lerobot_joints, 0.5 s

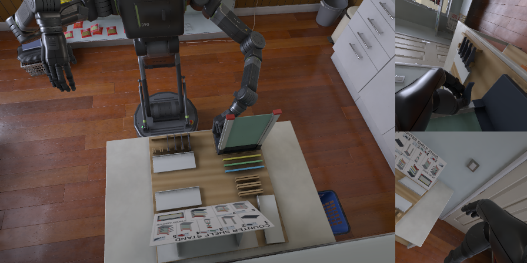R joints 101 52 -56 99 -104 104 -140, 472 -282 1317, 0 0 -100, 100 0 0, 96, tips 15 -12 123, 21 106 124, 4 106 125, -13 107 122, -28 104 102. L joints 49 49 -54 79 99 -51 -94, 566 255 930, 53 -4 -85, 3 100 -3, 0, tips 14 -41 124, 23 -54 125, 6 -54 125, -10 -43 56, -22 -41 51. Torso joints 377. Base. Camera 1096 19 1981, -47 11 -88, 15 99 4
{"right_j1.pos": 101.5, "right_j2.pos": 52.0, "right_j3.pos": -56.3, "right_j4.pos": 98.5, "right_j5.pos": -104.0, "right_j6.pos": 104.5, "right_j7.pos": -139.9, "right_grip.pos": 100, "right_thumb_x.pos": 15.0, "right_thumb_y.pos": -12.0, "right_thumb_z.pos": 123.1, "right_index_x.pos": 21.1, "right_index_y.pos": 105.7, "right_index_z.pos": 124.2, "right_middle_x.pos": 4.0, "right_middle_y.pos": 106.3, "right_middle_z.pos": 125.3, "right_ring_x.pos": -12.5, "right_ring_y.pos": 106.7, "right_ring_z.pos": 121.6, "right_little_x.pos": -28.1, "right_little_y.pos": 104.4, "right_little_z.pos": 102.2, "left_j1.pos": 49.3, "left_j2.pos": 49.3, "left_j3.pos": -53.7, "left_j4.pos": 78.7, "left_j5.pos": 99.3, "left_j6.pos": -50.7, "left_j7.pos": -93.7, "left_grip.pos": 0, "left_thumb_x.pos": 14.4, "left_thumb_y.pos": -41.2, "left_thumb_z.pos": 124.4, "left_index_x.pos": 23.0, "left_index_y.pos": -54.0, "left_index_z.pos": 125.0, "left_middle_x.pos": 5.7, "left_middle_y.pos": -53.6, "left_middle_z.pos": 125.2, "left_ring_x.pos": -10.2, "left_ring_y.pos": -43.4, "left_ring_z.pos": 55.5, "left_little_x.pos": -22.0, "left_little_y.pos": -41.4, "left_little_z.pos": 50.6, "t1.pos": 377.4, "forward.pos": 0.0, "left.pos": 0.0, "turn_left.pos": 0.0}

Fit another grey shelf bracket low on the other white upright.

{"right_j1.pos": 101.4, "right_j2.pos": 52.0, "right_j3.pos": -56.3, "right_j4.pos": 98.5, "right_j5.pos": -104.0, "right_j6.pos": 104.5, "right_j7.pos": -140.0, "right_grip.pos": 100, "right_thumb_x.pos": 14.9, "right_thumb_y.pos": -12.0, "right_thumb_z.pos": 123.1, "right_index_x.pos": 21.1, "right_index_y.pos": 105.6, "right_index_z.pos": 124.3, "right_middle_x.pos": 3.9, "right_middle_y.pos": 106.3, "right_middle_z.pos": 125.3, "right_ring_x.pos": -12.6, "right_ring_y.pos": 106.7, "right_ring_z.pos": 121.6, "right_little_x.pos": -28.2, "right_little_y.pos": 104.3, "right_little_z.pos": 102.2, "left_j1.pos": 50.3, "left_j2.pos": 47.9, "left_j3.pos": -53.3, "left_j4.pos": 75.6, "left_j5.pos": 101.0, "left_j6.pos": -53.6, "left_j7.pos": -95.4, "left_grip.pos": 1, "left_thumb_x.pos": 15.9, "left_thumb_y.pos": -60.5, "left_thumb_z.pos": 116.3, "left_index_x.pos": 21.1, "left_index_y.pos": -44.0, "left_index_z.pos": 121.2, "left_middle_x.pos": 5.5, "left_middle_y.pos": -44.6, "left_middle_z.pos": 120.8, "left_ring_x.pos": -10.3, "left_ring_y.pos": -43.7, "left_ring_z.pos": 55.4, "left_little_x.pos": -21.5, "left_little_y.pos": -41.4, "left_little_z.pos": 51.1, "t1.pos": 377.4, "forward.pos": 0.0, "left.pos": 0.0, "turn_left.pos": 0.0}
